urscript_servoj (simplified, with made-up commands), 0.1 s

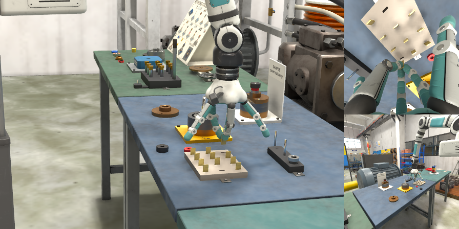R joints 27 61 102 0 17 -105, 492 -217 67, 0 0 -100, 20 98 0, 3, tips 0 -8 146, 107 -34 135, 6 7 148, -7 7 148, -102 -33 138. Torso joints 913. Base. Camera -222 -1446 542, 40 87 -29, 91 -41 2
servoj([0.4650, 1.0709, 1.7784, -0.0071, 0.2907, -1.8294])
rq_move(251)
set_thumb([0.000, -0.008, 0.146])
set_index([0.107, -0.034, 0.135])
set_middle([0.006, 0.007, 0.148])
set_ring([-0.007, 0.007, 0.148])
set_little([-0.102, -0.033, 0.138])
set_torso([0.913])
set_base([0.000, 0.000, 0.0000])

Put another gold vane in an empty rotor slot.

servoj([0.4604, 1.0682, 1.7795, -0.0084, 0.2932, -1.8323])
rq_move(254)
set_thumb([0.000, -0.006, 0.145])
set_middle([0.002, 0.004, 0.144])
set_ring([-0.003, 0.004, 0.145])
